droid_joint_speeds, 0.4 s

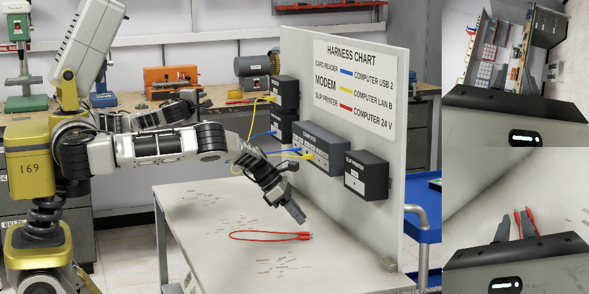R joints 94 8 -120 66 -115 64 -83, 636 -108 853, 55 -27 -79, -44 -90 0, 23. L joints 57 55 -54 125 -18 -112 -18, 488 383 1112, 63 77 0, 1 0 -100, 31. Torso joints 369. Base. Camera -10 -1727 1514, 25 94 -25, 96 -26 -4

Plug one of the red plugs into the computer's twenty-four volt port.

[-0.15, -0.03, -0.06, -0.10, -0.13, -0.15, 0.05, 0.79, 0.00, 0.00, 0.00, 0.00, 0.00, 0.00, 0.00, 0.72, 0.000, 0.000, 0.000, 0.000]
